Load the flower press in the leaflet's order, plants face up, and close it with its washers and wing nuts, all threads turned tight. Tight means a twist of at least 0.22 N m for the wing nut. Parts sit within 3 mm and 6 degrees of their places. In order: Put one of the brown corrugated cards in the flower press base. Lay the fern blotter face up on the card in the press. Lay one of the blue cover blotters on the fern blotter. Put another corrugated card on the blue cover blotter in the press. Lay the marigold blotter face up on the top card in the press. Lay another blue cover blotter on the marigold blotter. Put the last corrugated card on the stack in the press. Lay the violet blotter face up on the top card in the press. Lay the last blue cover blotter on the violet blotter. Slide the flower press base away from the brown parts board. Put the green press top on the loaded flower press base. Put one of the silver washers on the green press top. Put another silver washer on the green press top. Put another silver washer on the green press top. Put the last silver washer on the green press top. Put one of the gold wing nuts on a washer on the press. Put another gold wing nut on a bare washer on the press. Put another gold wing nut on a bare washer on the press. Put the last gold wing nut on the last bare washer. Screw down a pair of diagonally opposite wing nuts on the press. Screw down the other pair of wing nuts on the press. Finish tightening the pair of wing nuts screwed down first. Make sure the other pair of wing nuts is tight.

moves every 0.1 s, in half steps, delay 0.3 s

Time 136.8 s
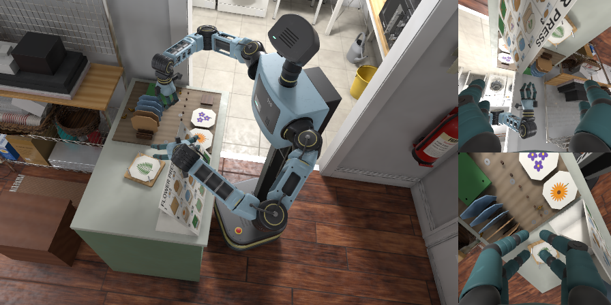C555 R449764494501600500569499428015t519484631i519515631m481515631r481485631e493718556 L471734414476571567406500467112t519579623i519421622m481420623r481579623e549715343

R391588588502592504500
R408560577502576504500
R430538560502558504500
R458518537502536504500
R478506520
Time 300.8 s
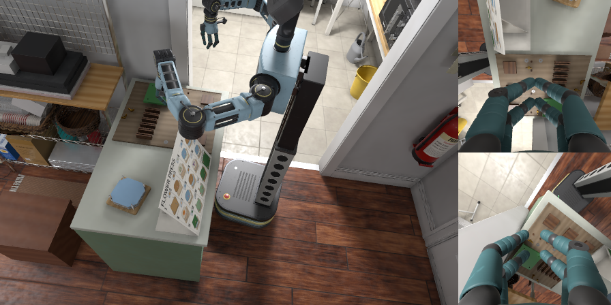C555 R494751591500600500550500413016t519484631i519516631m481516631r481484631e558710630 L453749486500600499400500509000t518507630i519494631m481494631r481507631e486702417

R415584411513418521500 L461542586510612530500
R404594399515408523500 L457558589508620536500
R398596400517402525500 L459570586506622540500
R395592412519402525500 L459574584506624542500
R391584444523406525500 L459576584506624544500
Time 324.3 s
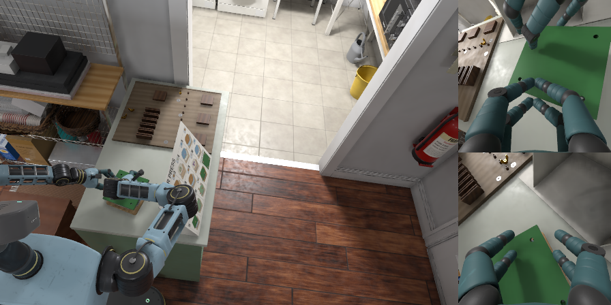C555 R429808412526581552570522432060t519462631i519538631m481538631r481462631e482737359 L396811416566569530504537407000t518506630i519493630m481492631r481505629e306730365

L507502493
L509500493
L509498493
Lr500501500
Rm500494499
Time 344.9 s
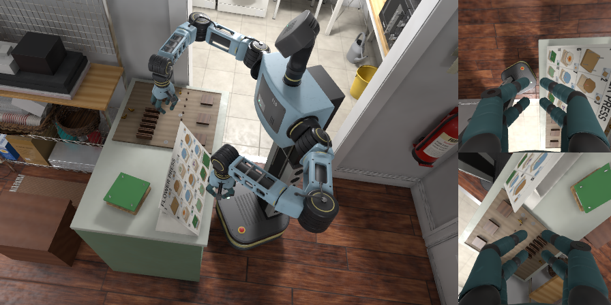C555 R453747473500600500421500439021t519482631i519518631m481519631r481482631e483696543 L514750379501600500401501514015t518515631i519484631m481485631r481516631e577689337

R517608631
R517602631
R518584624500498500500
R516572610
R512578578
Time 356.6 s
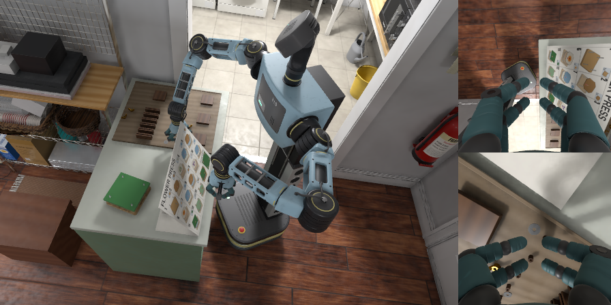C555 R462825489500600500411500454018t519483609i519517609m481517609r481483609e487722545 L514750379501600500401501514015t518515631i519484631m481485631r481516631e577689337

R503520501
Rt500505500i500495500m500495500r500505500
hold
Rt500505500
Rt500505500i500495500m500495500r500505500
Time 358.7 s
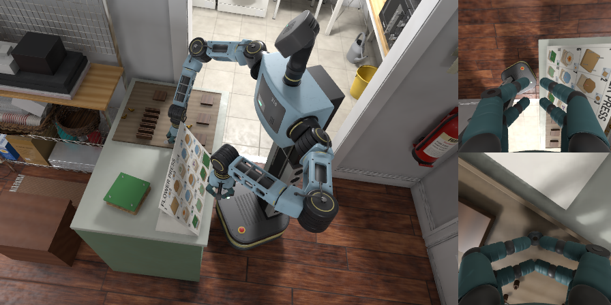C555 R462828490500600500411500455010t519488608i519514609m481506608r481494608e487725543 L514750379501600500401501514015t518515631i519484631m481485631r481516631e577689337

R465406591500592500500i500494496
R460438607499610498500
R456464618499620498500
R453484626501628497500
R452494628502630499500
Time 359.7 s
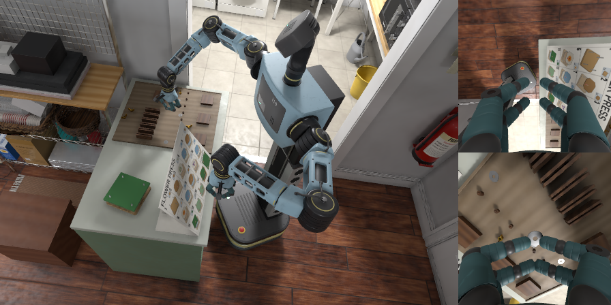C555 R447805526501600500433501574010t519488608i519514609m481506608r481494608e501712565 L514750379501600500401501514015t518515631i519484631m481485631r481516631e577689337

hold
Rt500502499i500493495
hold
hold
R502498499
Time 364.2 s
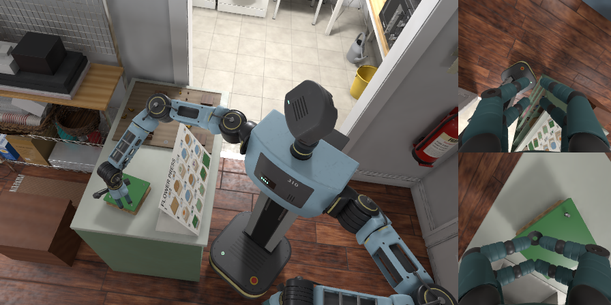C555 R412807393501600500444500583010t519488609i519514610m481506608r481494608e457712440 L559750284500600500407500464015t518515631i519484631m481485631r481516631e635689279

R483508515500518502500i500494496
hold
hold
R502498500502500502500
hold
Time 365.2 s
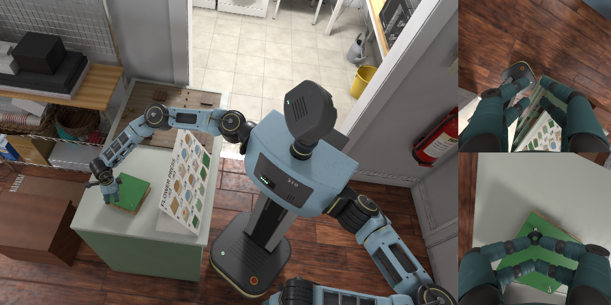C555 R401814400500600500475500597010t519488609i519514610m481506608r481494608e456717434 L559750284501600500407501464015t518515631i519484631m481485631r481516631e635689279

R502510502
R502512502
R502514502498502500500
R502514500
R502512500
R502512500
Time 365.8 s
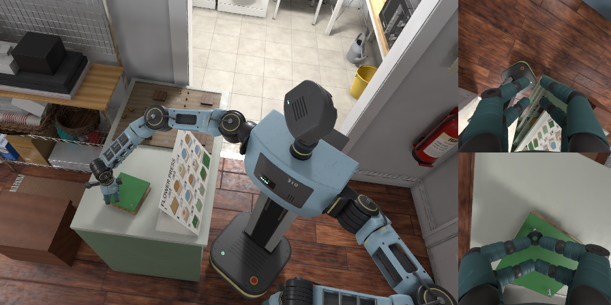C555 R400815401500600500475500597010t519488609i519514610m481506608r481494608e456718433 L559750284501600500407501464015t518515631i519484631m481485631r481516631e635689279

R502512502
R502514500
R502512500
R502512500
Rt500503499i500494495
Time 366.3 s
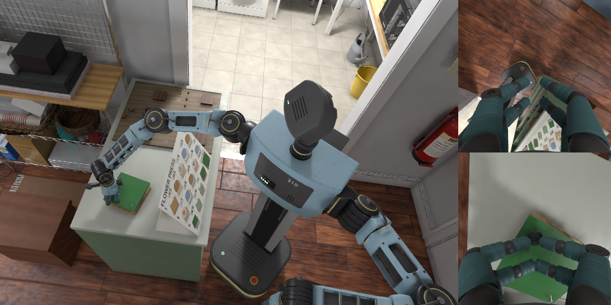C555 R400818401500600499476501597010t519488609i519514610m481506608r481494608e456720431 L559750284501600500407501464015t518515631i519484631m481485631r481516631e635689279

hold
hold
hold
hold
hold
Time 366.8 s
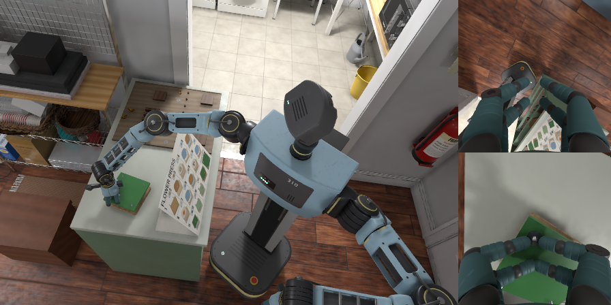C555 R400820401500600499476501597010t519487609i519513609m481506608r481494608e456721430 L559750284501600500407501464015t518515631i519484631m481485631r481516631e635689279

hold
R504496500
hold
hold
hold
Rt500503498i500496498m500498499r500502499
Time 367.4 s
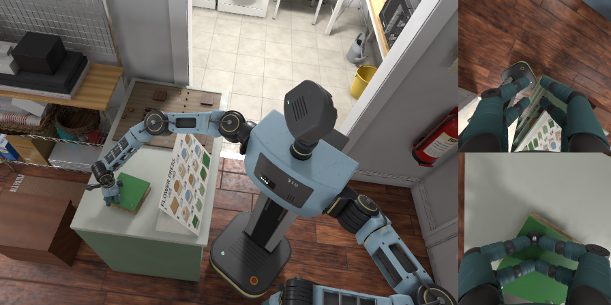C555 R400820401500600499476501597010t519487610i519513608m481506608r481494608e456721430 L559750284501600500407501464015t518515631i519484631m481485631r481516631e635689279

Rt500501499i500499499m500499499r500501499
Rt500499500i500501500m500501500r500499500
Rt500496500i500503500m500503500r500497500
Rt500494500i500506500m500505500r500495500
Rm500510500r500490500
Ri500503501m500509501r500491501
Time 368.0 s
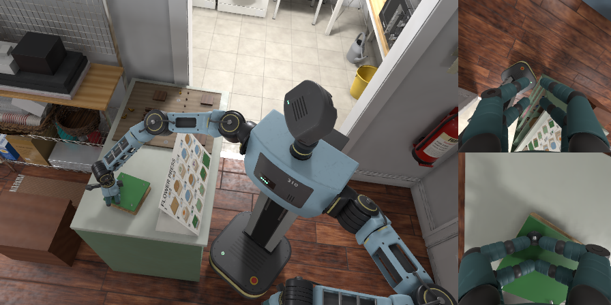C555 R400820401500600499476501597010t519487610i519513608m481507608r481493608e456721430 L559750284501600500407501464015t518515631i519484631m481485631r481516631e635689279

Rm500507501r500493501
hold
hold
hold
R504488500
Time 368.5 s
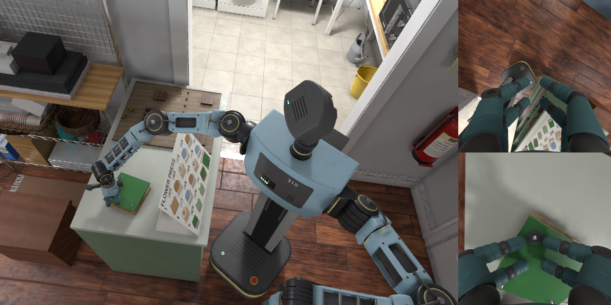C555 R400820401500600499476501597021t519481610i519519609m481517609r481483609e456721430 L559750284501600500407501464015t518515631i519484631m481485631r481516631e635689279

R504474500500502500500
R504454502500512500500
R504436504500530500500t500501499i500499499
R503434508500564500500t500503498i500496498m500497498r500503498
R505442512500596500500t500501500i500499500m500499500r500501500
R507454517500618500500t500501499i500498499m500497499r500503499
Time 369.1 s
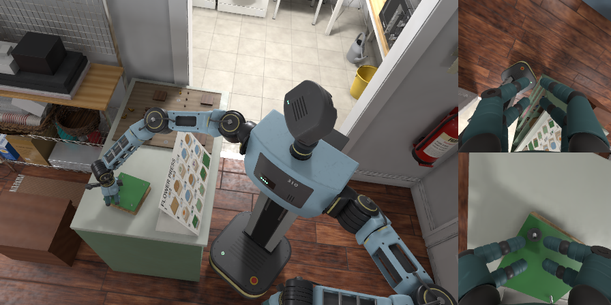C555 R400817401500600500478500597021t519481610i519519609m481518609r481482609e456719432 L559750284501600500407501464015t518515631i519484631m481485631r481516631e635689279

R507462519500630498500t500500501i500501501m500500501r500500501
R507472519500634498500
R507480519500634498500
R507490517500630498500
R507494517500620500500e500490506
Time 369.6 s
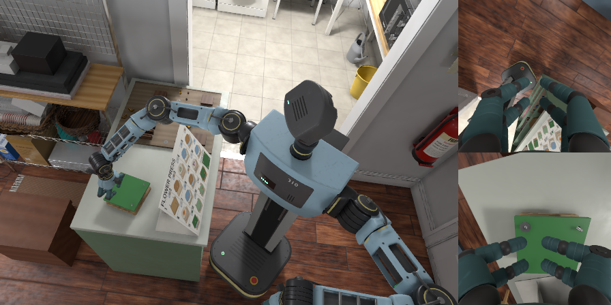C555 R401807403499600500538500593018t519483608i519516608m481516608r481484608e457713439 L559750284501600500407501464015t518515631i519484631m481485631r481516631e635689279

R505498512500596500500
R503496508500570500500
R504498506500542500500
hold
hold
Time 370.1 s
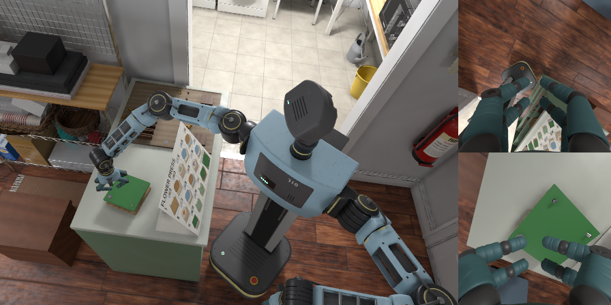C555 R402805406500600500594500533018t519483609i519517609m481517609r481483609e458711442 L559750284501600500407501464015t518515631i519484631m481485631r481516631e635689279

hold
hold
hold
B498499496
B493495483
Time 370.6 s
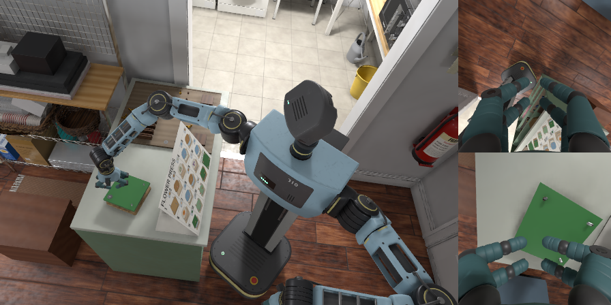C555 R402805407500600500599500515018t519483609i519517609m481517609r481483609e458711443 L559750284501600500407501464015t518515631i519484631m481485631r481516631e635689279

B486490465
B480486450
B476483440
B474482436
B475483439
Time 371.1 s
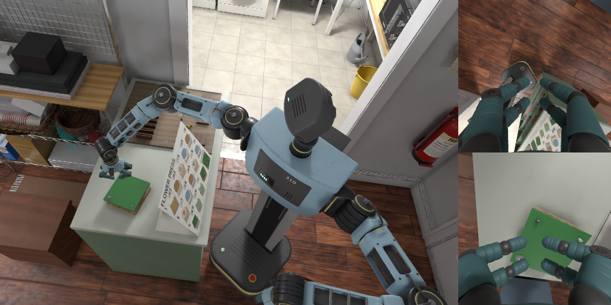C555 R404804423500600501600500508018t519483609i519517609m481517609r481483609e461711453 L552750290500600501404501471015t518515631i519484631m481485631r481516631e630689280

B478486448
B484490462
B492494479
B497496489
B497491482
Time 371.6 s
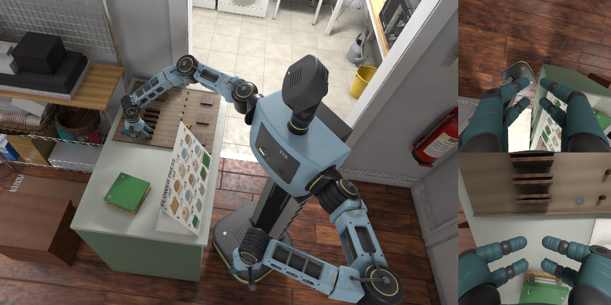C555 R415805474500600499599500488018t519483609i519517609m481517609r481483609e479711492 L534750314501600500400501490015t518515631i519484631m481485631r481516631e606689287

B494483464
B490476449
B487472440
B487470436
B488472439
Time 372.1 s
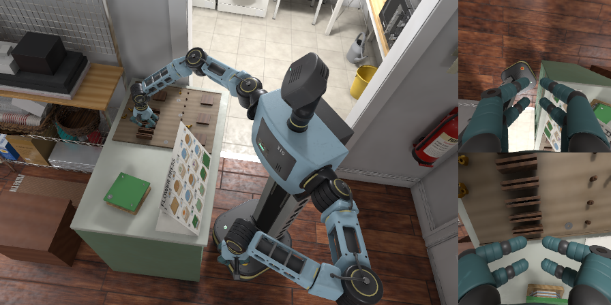C555 R421804492500600501598500479018t519483609i519517609m481517609r481483609e486711507 L525751321501600501400501499015t518515631i519484631m481485631r481516631e594689291

B490476449
B492483464
B496492481
hold
hold
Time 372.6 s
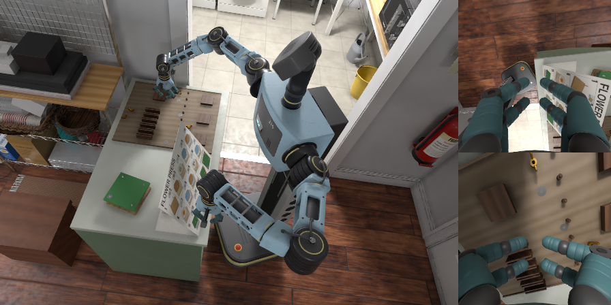C555 R442805547500600500590500457018t519483609i519517609m481517609r481483609e507711542 L503750357501600500403501523015t518515631i519484631m481485631r481516631e565689307

hold
hold
hold
hold
hold
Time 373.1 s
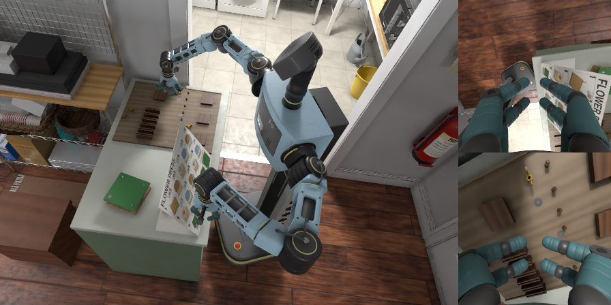C555 R445804549500600500590500456018t519483609i519517609m481517609r481483609e511711546 L502750358501600500403501524015t518515631i519484631m481485631r481516631e561689310

R502496496
hold
hold
hold
R519520519
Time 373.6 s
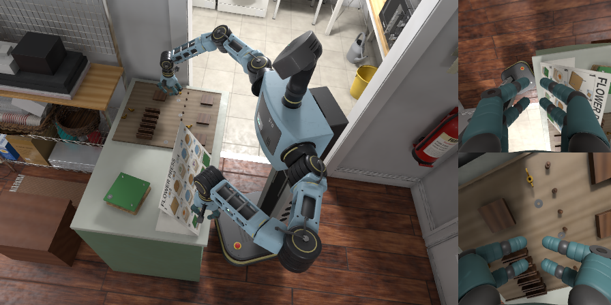C555 R445805550500600500590500455018t519483609i519517609m481517609r481483609e511711546 L502750359501600500403501524015t518515631i519484631m481485631r481516631e561689310

R532544534
R541570541
R538584536500498500500
R529578529
R521560520
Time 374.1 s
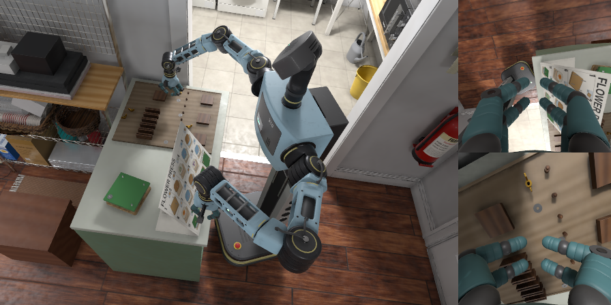C555 R447809553500600500590500455018t519483609i519517609m481517609r481483609e512711546 L502750359501600500403501524015t518515631i519484631m481485631r481516631e561689310

R512536512
R508516505
hold
hold
hold
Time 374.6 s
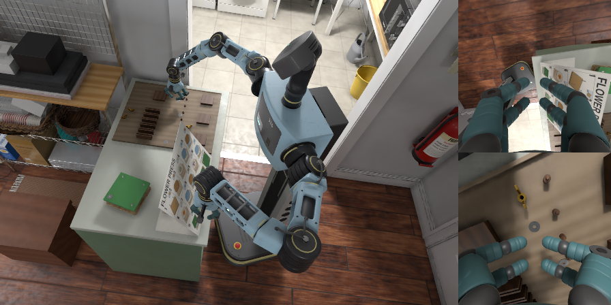C555 R452821558500600500590500456018t519483609i519517609m481517609r481483609e509717544 L502750359501600500403501524015t518515631i519484631m481485631r481516631e561689310

hold
R501516497
R501536497
R501552497
R501558497
R503548498
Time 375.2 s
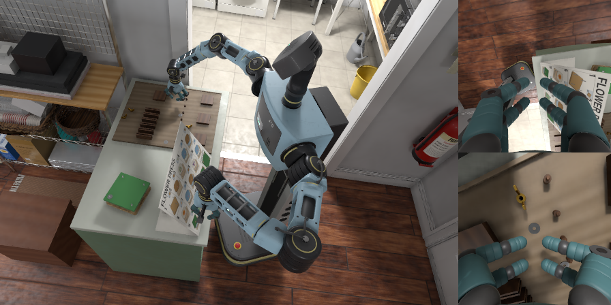C555 R452823558500600500590500456018t519483609i519517609m481517609r481483609e509718543 L502750359501600500403501524015t518515631i519484631m481485631r481516631e561689310

R503534498
R502518499
R502508499t500505500i500495500m500495500r500505500
hold
Rt500505500i500495500m500495500r500505500
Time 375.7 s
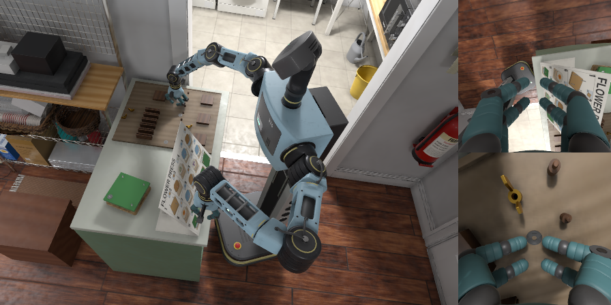C555 R452833557500600500590500456018t519483609i519517609m481517609r481483609e505726538 L502750359501600500403501524015t518515631i519484631m481485631r481516631e561689310

Rt500505500i500495500m500495500r500505500
Rt500499500i500500501m500495500r500505500
Rt500499500m500495500r500505500
Ri500500499m500495500r500505500
Rt500501500i500499500m500500499r500500499
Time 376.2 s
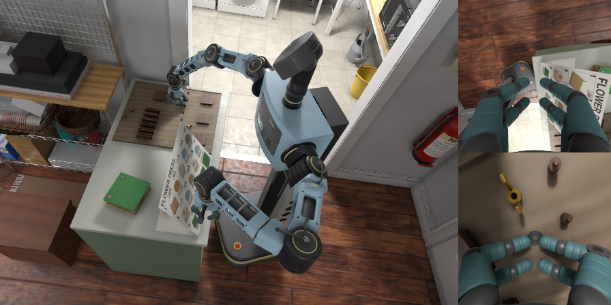C555 R451833557500600500590500456010t519488610i519514609m481510609r481490609e505727537 L502750359501600500403500524015t518515631i519484631m481485631r481516631e561689310

Rt500503499i500496498m500498498r500502498
Rt500504498i500495497m500497497r500503497
hold
hold
R502496499
R502480499
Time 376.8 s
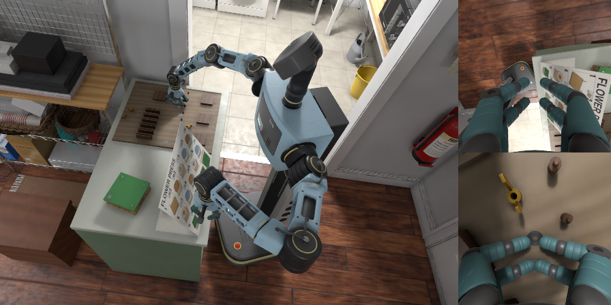C555 R452833557500600500590500456011t519487609i519514609m481507608r481493608e505727537 L502750359501600500403501524015t518515631i519484631m481485631r481516631e561689310

R502460496
R500430488500496500500
R497406472500490500500
R490386445498478501500
R484378416498466501500
R474394387500454500500
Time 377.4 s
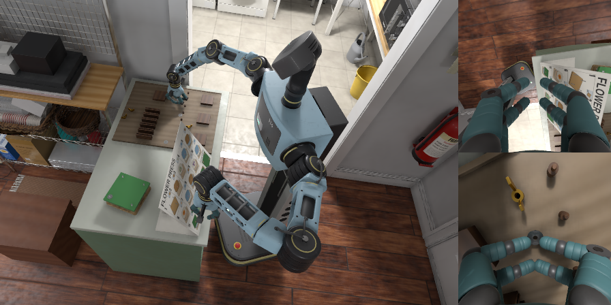C555 R451828557500600500590500457010t519488608i519514609m481506608r481494608e507722540 L502750359501600500403501524015t518515631i519484631m481485631r481516631e561689310

R468418365500444500500
R463448345500434500500
R459472331499428498500e446502460
R456486323499426498500i500496498m500497498r500503498e428508443
R456494323499426498500t500501500i500498500e420512429
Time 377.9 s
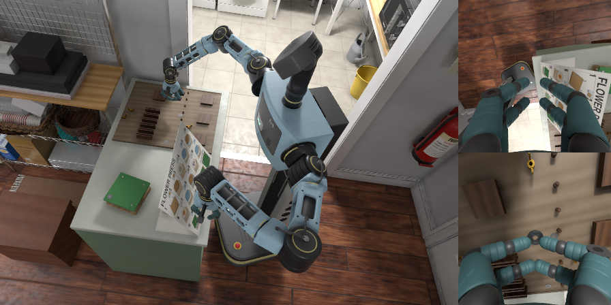C555 R447808541499600500598501478010t519488609i519514609m481506608r481494608e512711547 L502750359501600500403501524015t518515631i519484631m481485631r481516631e561689310

R467496352500438500500t500503502i500498503m500498501r500502501
R480496405500460500500i500498503
R493496453t500503502i500497503m500498501r500502501
Rt500500501i500500501m500499500r500501500
Rt500502499i500498499m500496498r500504498
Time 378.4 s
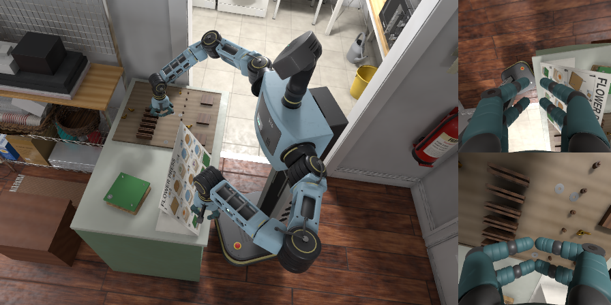C555 R439805508501600500596499526000t519492607i519508607m481506608r481494608e499713537 L502750359501600500403501524015t518515631i519484631m481485631r481516631e561689310

Ri500498498
Rt500503497i500496497m500495496r500505496
R503498501500504500500m500495496r500505496
R503500510500514500500t500498499i500501499m500500498r500500498
R507502524500530500500t500492500i500507500m500508499r500492499
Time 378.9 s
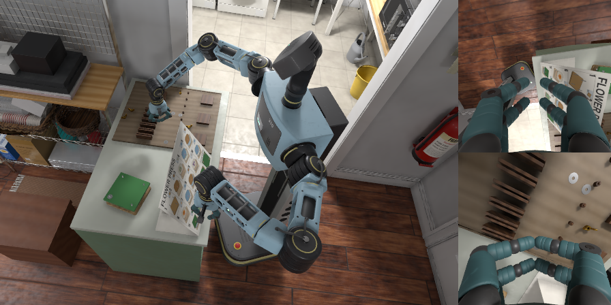C555 R437804502500600500594500535000t519494609i519507609m481506610r481494610e497713534 L502750359500600500403500524015t518515631i519484631m481485631r481516631e561689310

R512508544500556500500t500489501i500510501m500512500r500488500
R517512562500582500500i500509501
R520520579500606500500
R520528588500620500500m500502500r500498500
R522542594500626500500
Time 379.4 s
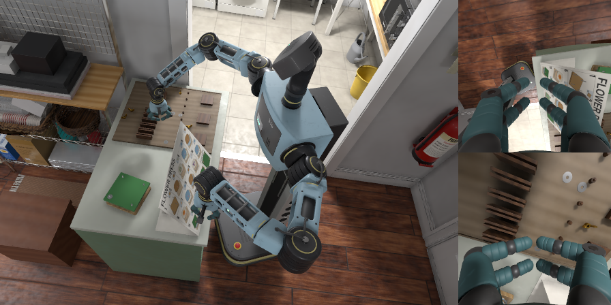C555 R438805504501600500597499526004t519489608i519510608m481510609r481491609e498713535 L502750359501600500403501524015t518515631i519484631m481485631r481516631e561689310

R522554594501626502500
R521564590503622501500
R521562581503610501500
R517550562500584500500
R512534544501558502500
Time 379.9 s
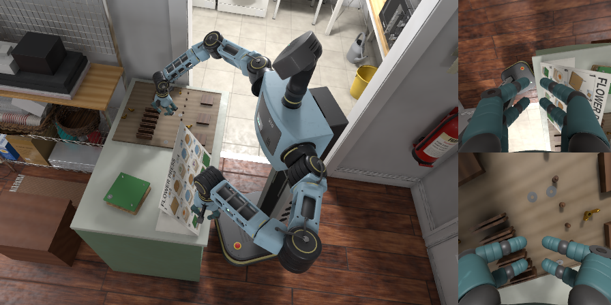C555 R441812522500600499584499446018t519483609i519517609m481518609r481483609e503715540 L502750359501600500403501524015t518515631i519484631m481485631r481516631e561689310

R507518524501532502500
hold
hold
hold
hold
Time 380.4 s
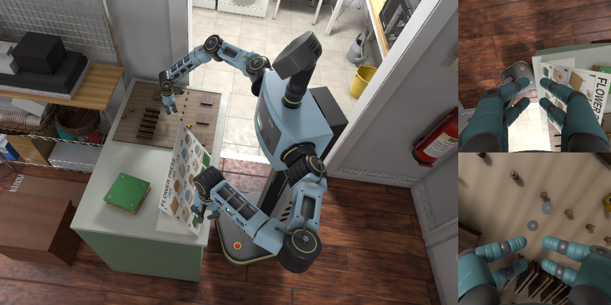C555 R444821534500600500543500410018t519483609i519517609m481518609r481483609e504719540 L502750359501600500403501524015t518515631i519484631m481485631r481516631e561689310

R503518501500500500500
R503536501
R503552501e479530468
R502556499
R503548501
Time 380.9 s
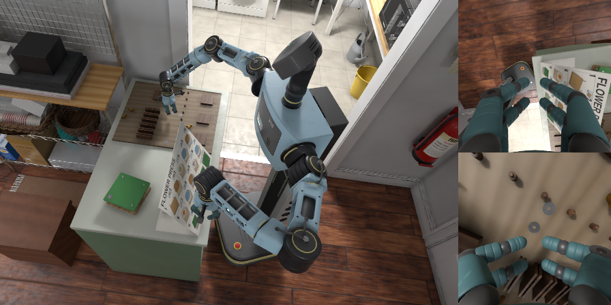C555 R444822534500600500541500409018t519483609i519517609m481518609r481483609e504719539 L502750359501600500403501524015t518515631i519484631m481485631r481516631e561689310

R502534499
hold
Rt500505500i500495500m500495500r500505500
hold
Rt500505500i500495500m500495500r500505500
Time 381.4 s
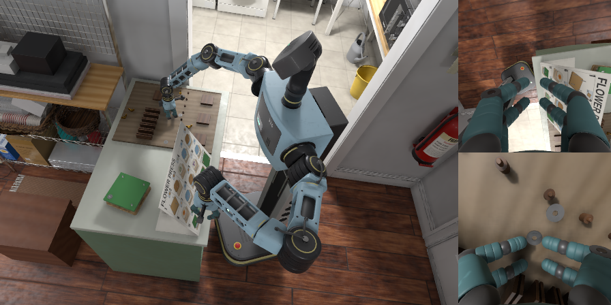C555 R444832535500600500541500409018t519483609i519517609m481518609r481483609e501725534 L502750359501600500403501524015t518515631i519484631m481485631r481516631e561689310

Rt500505500i500495500m500495500r500505500
Rt500499500i500500499m500495500r500505500
R503504501t500500499i500500499m500495500r500505500
Ri500500499m500495500r500505500
Rm500495500r500505500
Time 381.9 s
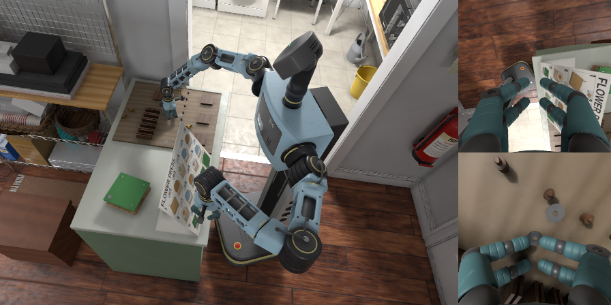C555 R444833534500600500541500409011t519487609i519514609m481512609r481488609e501726533 L502750359501600500403501524015t518515631i519484631m481485631r481516631e561689310

Rt500501499i500497499m500500499r500500499
Rt500503499i500495498m500498497r500502497
hold
R503500501m500497498r500503498
R503496501
R503482501
